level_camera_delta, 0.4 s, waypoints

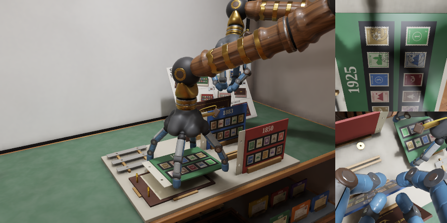R 202 253 953, -17 88 -45, -83 12 55, 28, tips 0 -24 179, 24 0 179, 0 24 179, -24 0 179. L 48 444 768, 0 100 -1, 96 0 -27, 195, tips 0 117 174, 115 0 175, 1 -115 174, -116 1 174. Base. Camera 506, -1 34 94, 100 2 0

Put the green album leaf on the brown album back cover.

R500501500500500500499t500499500i500500500m500500500r500500500 L495501497t501491503i490506503m496510503r509497503 B500500500
